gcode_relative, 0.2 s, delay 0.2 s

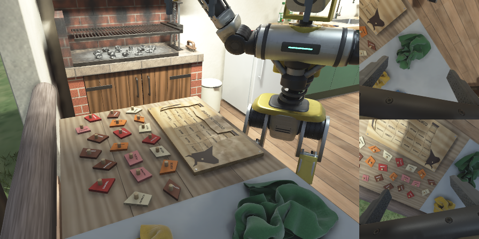R 392 -281 435, 0 0 -100, 0 100 0, 110. L 464 64 441, 0 0 -100, 0 100 0, 110. Base. Camera 1070 8 498, -80 -38 -47, -43 91 0

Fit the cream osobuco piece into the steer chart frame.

M100 (base) 1.9 0.0 -1.5
